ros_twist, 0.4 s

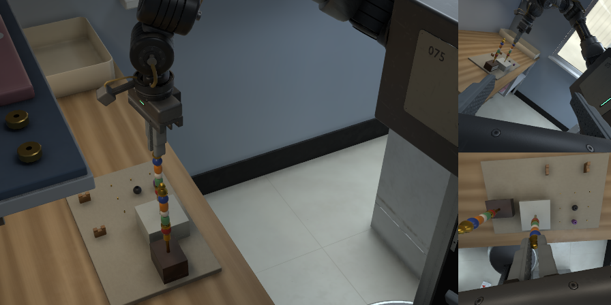R 536 -314 232, 4 -2 -100, 5 -100 2, 11. L 352 246 335, 12 -99 -12, -93 -15 34, 110. Camera 915 523 972, -41 -65 -64, -84 54 0

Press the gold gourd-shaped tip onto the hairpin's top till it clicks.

right_twist: {linear: {x: 0.001, y: 0.001, z: -0.008}, angular: {x: 0.00, y: 0.00, z: 0.00}}
right_gripper: {position: 0.031}
left_twist: {linear: {x: 0.000, y: 0.000, z: 0.000}, angular: {x: 0.00, y: 0.00, z: 0.00}}
left_gripper: {position: 0.110}
